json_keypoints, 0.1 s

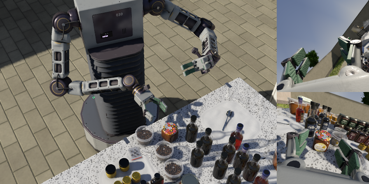R 565 98 98, 92 35 -19, 36 -93 -2, 82. L 612 248 414, 56 -68 47, -41 -73 -55, 88. Camera 1561 -265 1419, -65 17 -74, 29 95 -4
{"right": {"points": [454.7, 55.8, 120.8, 546.5, 145.6, 98.5, 582.8, 50.4, 96.8]}, "left": {"points": [544.2, 329.5, 356.9, 589.9, 209.1, 383.8, 634.0, 287.5, 443.5]}}

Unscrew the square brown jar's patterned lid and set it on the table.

{"right": {"points": [458.2, 65.3, 94.9, 550.2, 153.6, 67.8, 585.6, 58.0, 68.1]}, "left": {"points": [556.4, 316.0, 351.0, 591.5, 189.8, 363.3, 638.7, 256.1, 434.4]}}
